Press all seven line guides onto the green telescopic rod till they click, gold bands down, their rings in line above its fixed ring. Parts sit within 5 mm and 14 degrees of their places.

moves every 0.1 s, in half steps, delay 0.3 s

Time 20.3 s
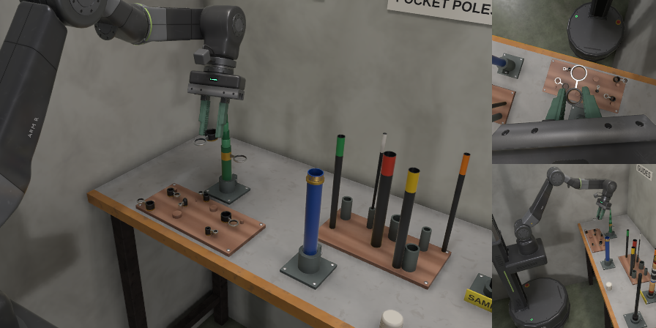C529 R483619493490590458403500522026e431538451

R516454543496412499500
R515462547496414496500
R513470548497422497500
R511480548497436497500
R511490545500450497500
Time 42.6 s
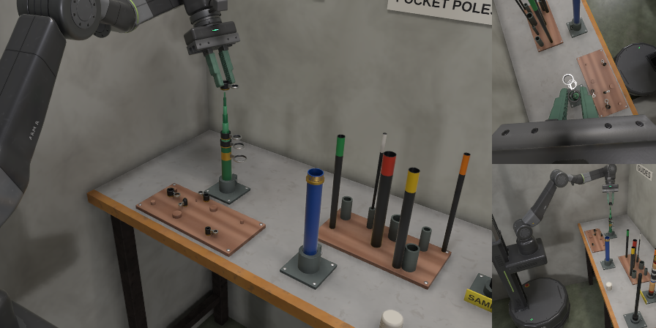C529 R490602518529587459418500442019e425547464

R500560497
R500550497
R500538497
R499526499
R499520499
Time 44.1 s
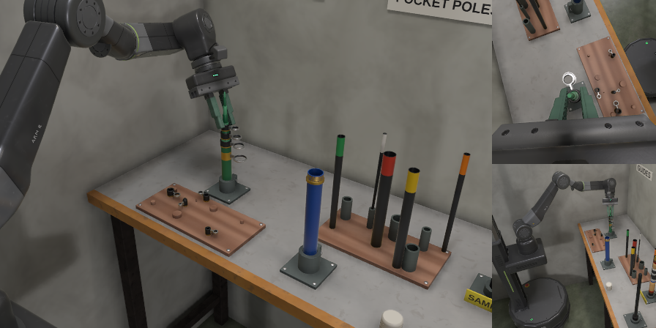C529 R490627518530586459419501442019e426551467

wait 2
R500522497
R500510497
R500502497
R500496497
R500494497
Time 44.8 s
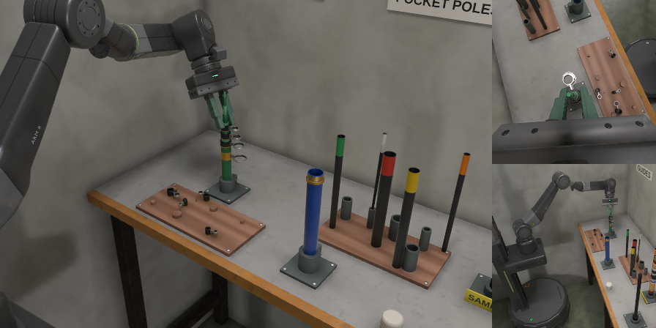C529 R490627518530586459419501442019e426551468

hold
hold
R500494497501500501512
hold
hold
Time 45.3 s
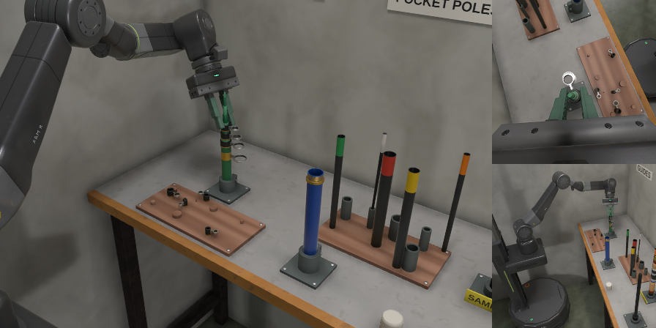C529 R490627518530586459419500441019e426551467

hold
hold
hold
R494504506500502500500
R486508514500506500500
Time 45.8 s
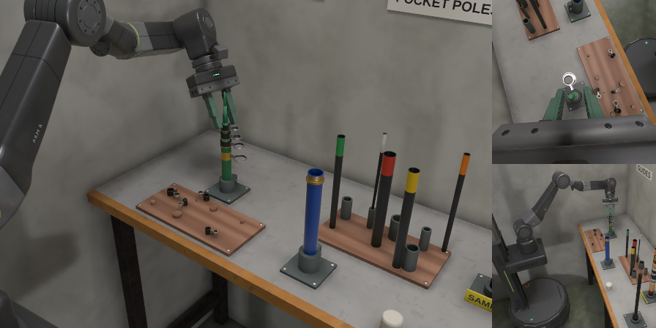C529 R490626518529587460419500442031e426550467

R470514524504520501500
R454520528510544504500
R442526523513566504500
R438526513515580504500
R439524503514586503500
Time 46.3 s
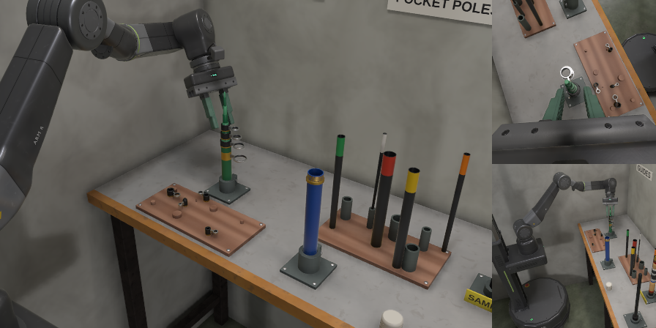C529 R487628521526587459415500448031e426553469

R443522496514588500500
R446522491513588499500
R451520487510590499500
R458520488506590497500
R462522487503590497500
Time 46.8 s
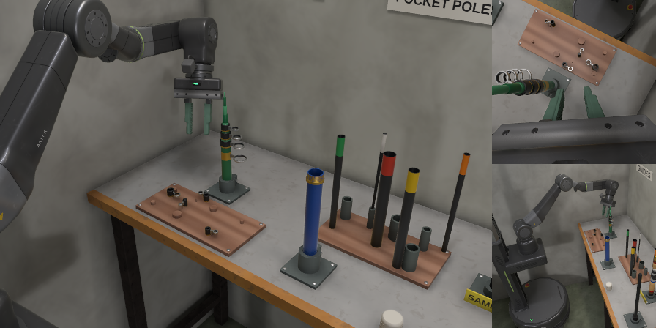C529 R471636524494593464402501519031e427555470

R466520485501590499500
R472518485501590501500
R478520486500590503500
R482520484500590506500
R485520484501588507500
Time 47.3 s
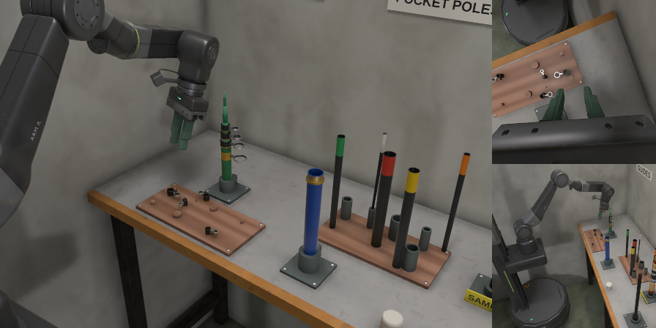C529 R459642521473595484450500587031e427545462

R488520484503588509500
R492522486504588510500
R496524484505588511500
R499524484508586511500
R500526486510584507500
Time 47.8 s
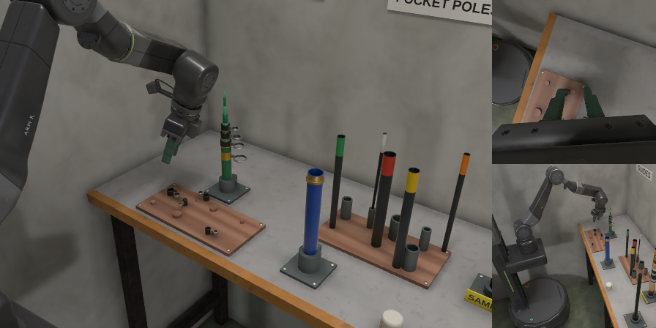C529 R454648518466593512533499594031e427537453

R503528486510574504500
R503528489508558503500
R503528492506540503500
R501524496504522501500
R500516497
